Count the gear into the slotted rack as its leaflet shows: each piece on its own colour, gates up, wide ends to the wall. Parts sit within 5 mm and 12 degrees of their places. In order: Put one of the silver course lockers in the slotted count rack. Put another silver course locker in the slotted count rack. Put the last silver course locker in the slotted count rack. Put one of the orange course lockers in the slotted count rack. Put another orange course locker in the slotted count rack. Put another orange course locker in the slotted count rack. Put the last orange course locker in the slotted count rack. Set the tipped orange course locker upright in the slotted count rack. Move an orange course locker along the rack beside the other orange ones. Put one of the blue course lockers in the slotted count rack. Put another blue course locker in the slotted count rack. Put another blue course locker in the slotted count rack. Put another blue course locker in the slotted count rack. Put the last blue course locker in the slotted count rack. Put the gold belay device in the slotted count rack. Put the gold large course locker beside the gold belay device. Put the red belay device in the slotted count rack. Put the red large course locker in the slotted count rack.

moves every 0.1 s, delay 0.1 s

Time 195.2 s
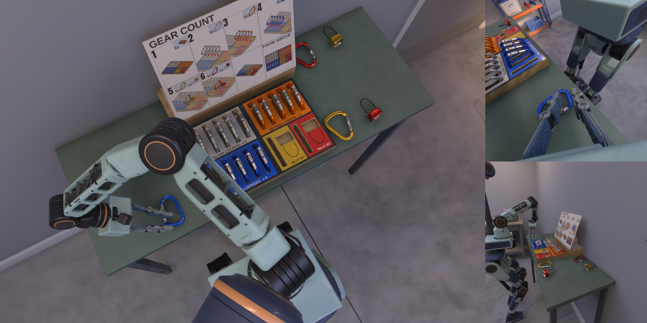C571 R445768300571571504505500400024e465671320

R504514499
R503515499
R502513499
R501509500
hold
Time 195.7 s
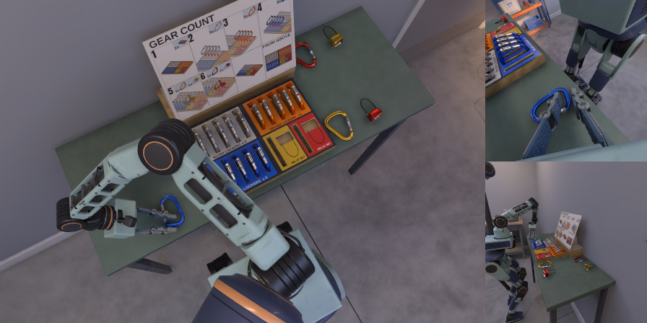C571 R447775300571571504505500400024e464674321

hold
R499500500500500501476
hold
R500500500
hold
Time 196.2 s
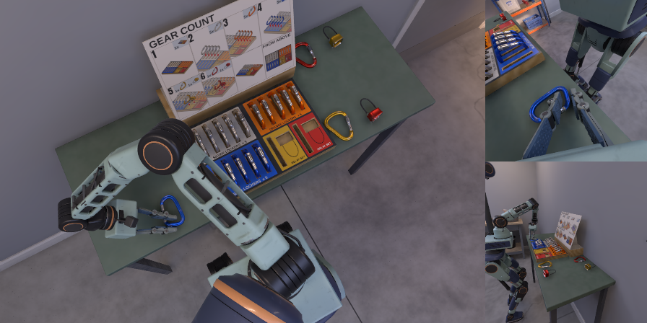C571 R446776300570571504505500400018e464675322

hold
hold
hold
hold
R501494501501502500500
